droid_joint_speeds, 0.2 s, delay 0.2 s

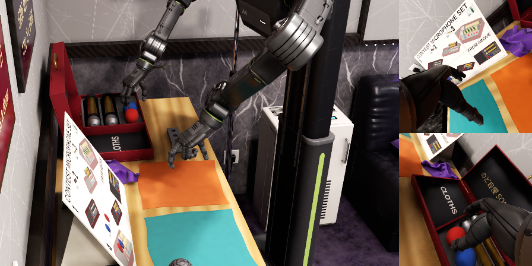R joints 19 70 -65 106 21 -25 48, 405 -306 116, 1 0 -100, 94 33 1, 62, tips 12 2 104, 20 76 106, 5 76 105, -8 34 56, -18 33 51. L joints 89 52 -141 122 8 -55 114, 415 226 177, 0 0 -100, -100 0 0, 81, tips 13 11 103, 20 -89 104, 5 -90 105, -9 -34 59, -18 -32 55. Torso joints 925. Base. Camera 883 1353 911, -35 -81 -47, -92 39 3

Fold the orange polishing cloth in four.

[0.14, -0.15, -0.28, 0.24, -0.25, -0.17, 0.01, 0.32, -0.001, 0.032, 0.006, 0.000, -0.011, 0.000, 0.000, -0.016, 0.000, 0.000, 0.000, -0.005, 0.000, 0.000, -0.005, -0.07, -0.08, 0.02, -0.16, -0.16, 0.38, -0.29, 0.00, 0.000, 0.000, 0.000, 0.000, 0.005, 0.000, 0.000, 0.005, 0.000, 0.000, 0.005, -0.003, 0.000, -0.002, -0.013, 0.007, 0.000, 0.000, 0.00]
